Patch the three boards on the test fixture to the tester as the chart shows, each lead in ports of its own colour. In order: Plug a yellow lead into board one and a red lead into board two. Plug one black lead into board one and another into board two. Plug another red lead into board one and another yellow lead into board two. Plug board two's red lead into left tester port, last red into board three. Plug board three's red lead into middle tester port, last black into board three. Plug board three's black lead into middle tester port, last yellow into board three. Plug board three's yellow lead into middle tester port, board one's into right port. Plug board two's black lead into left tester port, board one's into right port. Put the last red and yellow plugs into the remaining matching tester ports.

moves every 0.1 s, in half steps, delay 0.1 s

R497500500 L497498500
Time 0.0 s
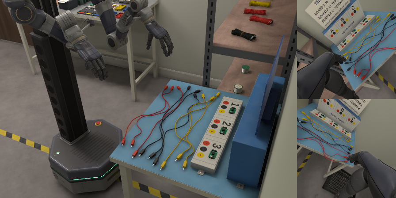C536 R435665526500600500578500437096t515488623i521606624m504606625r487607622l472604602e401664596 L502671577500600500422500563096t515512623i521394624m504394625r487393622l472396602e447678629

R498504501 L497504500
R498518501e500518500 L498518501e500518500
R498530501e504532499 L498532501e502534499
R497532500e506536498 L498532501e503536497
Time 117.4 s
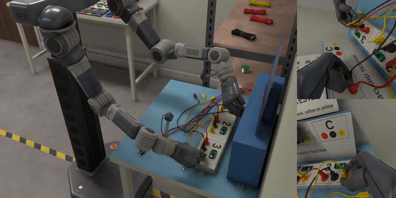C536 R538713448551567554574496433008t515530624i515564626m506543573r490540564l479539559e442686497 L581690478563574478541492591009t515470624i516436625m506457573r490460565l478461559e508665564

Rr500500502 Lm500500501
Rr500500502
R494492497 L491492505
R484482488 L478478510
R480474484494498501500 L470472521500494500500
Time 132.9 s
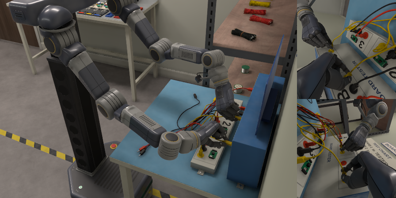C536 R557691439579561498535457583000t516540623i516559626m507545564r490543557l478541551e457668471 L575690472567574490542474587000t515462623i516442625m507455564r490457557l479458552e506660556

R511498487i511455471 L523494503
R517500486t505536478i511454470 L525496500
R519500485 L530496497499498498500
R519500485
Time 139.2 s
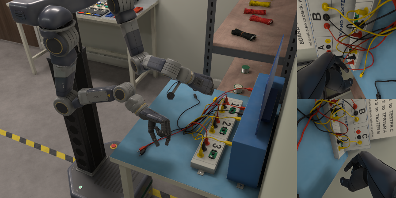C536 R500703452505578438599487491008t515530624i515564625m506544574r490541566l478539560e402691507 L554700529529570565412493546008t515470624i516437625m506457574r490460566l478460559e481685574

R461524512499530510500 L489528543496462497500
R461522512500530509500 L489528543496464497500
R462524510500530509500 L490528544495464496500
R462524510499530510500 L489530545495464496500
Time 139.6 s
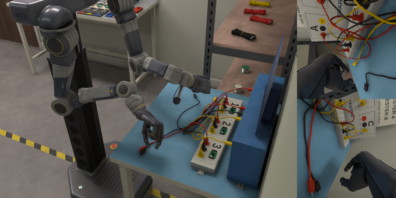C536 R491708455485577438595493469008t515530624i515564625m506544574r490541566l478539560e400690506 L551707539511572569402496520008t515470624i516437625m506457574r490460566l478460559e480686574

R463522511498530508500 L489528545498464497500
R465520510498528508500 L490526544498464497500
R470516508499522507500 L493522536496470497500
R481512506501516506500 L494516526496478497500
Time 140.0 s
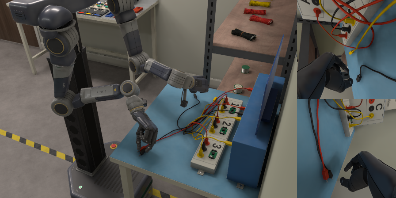C536 R483713457468575442586498449008t515530624i515564625m506544574r490541566l478539560e400690505 L548713548495574568400499493008t515470624i516437625m506457574r490460566l478460559e479686575

R489508504 L495510516499488498500
R495502503500504500500
R497500502
hold
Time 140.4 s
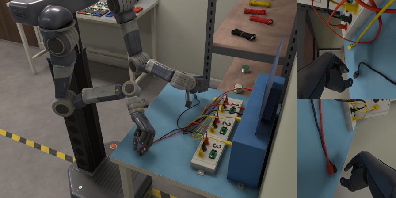C536 R480715457463575445583500444008t515530624i515564625m506544574r490541566l478539560e401691505 L547715551490574566401500485008t515470624i516437625m506457574r490460566l478460559e479686575

hold
hold
hold
R500500500
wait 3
R500504500500492500500 L497504499
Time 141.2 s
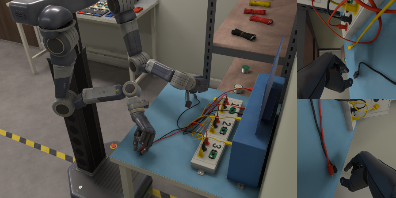C536 R481715457463575445583500444008t515530624i515564625m506544574r490541566l478539560e401691505 L548715551490574566401500485008t515470624i516437625m506457574r490460566l478460559e479686575

R501510502498484501500 L497510499498502501500
R501518502498482501500 L497512499
R499526503500484500500 L497514499500502500500
R501524506 L497514499
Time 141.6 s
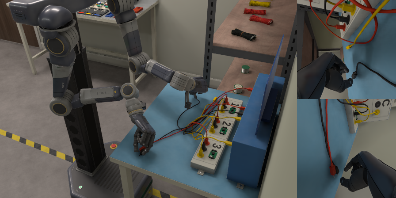C536 R481718457469574441588500453008t515530624i515564625m506544574r490541566l478539560e396690506 L547717551491575566401500486008t515470624i516437625m506457574r490460566l478460559e479686575

R504516511 L498514501
R510508517 L498512501
R509502520 L498510501
R507500521 L498508501
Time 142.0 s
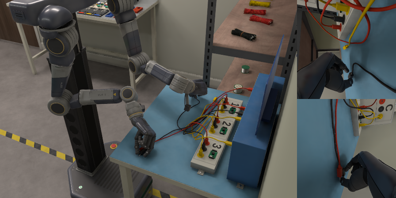C536 R482721459470574440589500455008t515530624i515564625m506544574r490541566l478539560e397690506 L547720550491574566401500487008t515470624i516437625m506457574r490460566l478460559e479686576

R506500519 L498506501
R504500511 L498504501
Ri500499500
Li499500500m500500501
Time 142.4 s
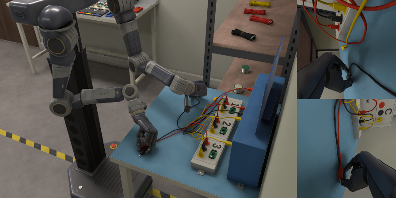C536 R484721463470574440589500455008t515530624i515564625m506544574r490541566l478539560e398690505 L547721550491574566401500487008t515470624i516437625m506457574r490460566l478460559e479686576

hold
Rt500504500i500495500 Lt500496500i500503500
Rt501505500 L499500503t501495500i501504500
Rt501505500i501494500 Lt501495500i501505500
Rt500505500i501492500 Lt501495500i501506500
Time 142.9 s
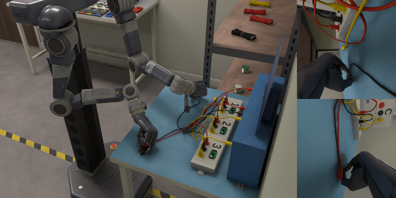C536 R484721463470574440589500455005t515532625i515562626m506544574r490541566l478539560e398690505 L547721550491574566401500487005t515467625i515437626m506457574r490460566l478460559e479686576

Rt500505500i501492499 Lt500495500
Rt500505500i501490499 Lt500495500i501507500
Rt501504499i501492498 Lt500498499i501505498
Rt501509497i502487496m500500498r500500498l501500498 Lt501494497i502510496m500500498r500500499l501500499
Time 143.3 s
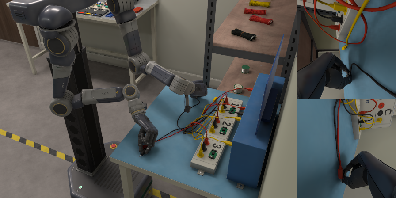C536 R484721463470574440589500455001t514535625i515559627m506544574r490541566l478539560e398690505 L547721550492574566401500487000t515463625i515440627m506457574r490460566l478460559e479686576

Rt502514495i503483494m500500497r500500497 Lt501489496i502514495m500500497r500500497l501500497
Rt502514495m500500497l501500497 Lt501487495i502515495m500500497
Ri503484494m500500497r500500497 Lm500500497r500500497
Rm500500497r500500497l500500498 Lm500500497r500500497l500500498
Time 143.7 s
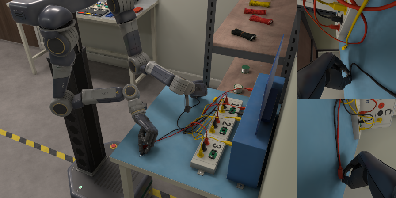C536 R484721463470574440589500455000t515536625i516558627m506544571r490541564l479539557e398690505 L547721550491574566401500487000t515463624i516441626m506457572r490460564l479460557e479686576

Rm500500497r500500497l500500498 Lm500500497l501500498
Lm500500497r500500497l501499498
Rm500500497r500500497l500501498 Lt502488496m500500497r500500497l500499498
R498500501t502515495i503481493m500500497l500501498 L497500502500502500500t502486495i503517494m500500497l500500498
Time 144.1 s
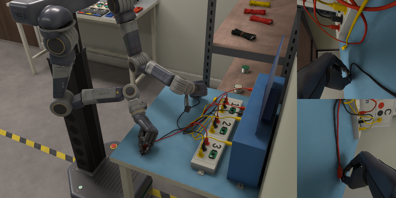C536 R484721463470574440589500455000t515536624i516558627m506544568r490540560l479540555e398690505 L547721550491574566401500487000t515462624i516441626m506456568r490460561l479460555e479686576

R504498500501494502500t503518493i504479491m500500497r500501497l500501498 L498494501501508502500t502483494i503519493m500500497r500499497l500500498
R513494495501490502500i504479491m500500497l500501498 L501484497501514502500i503520492m500500497l500499498
R523490492500484500500t503518493i501481492m500501498 L504472495503524501500t501488496i502514495
R528492489501478502500t507519492i494483492m500501498r499501499l500501499 L505464493504530503500t501492497i501509497m500499498r499499499l500499499
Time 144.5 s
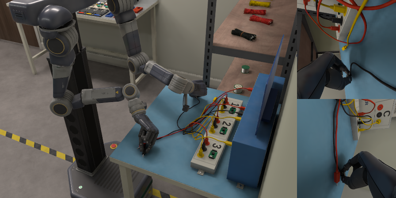C536 R486720461472574439591500458000t512537624i526553625m506544564r491541557l479541552e399690505 L547720550495574567400500493000t515463624i516442626m507456565r490459557l479459552e478687577

R534484483498474501500t507516494i493487494 L505460493504534503500
R539476483498474501500t507510497i496487495r499501499 L507458492505536502500r499498499
R537472484498474501500t507510498i498488496r500501499 L505460493505536502500
R533470486498472501500t506507499i497490496 L507460492504534503500
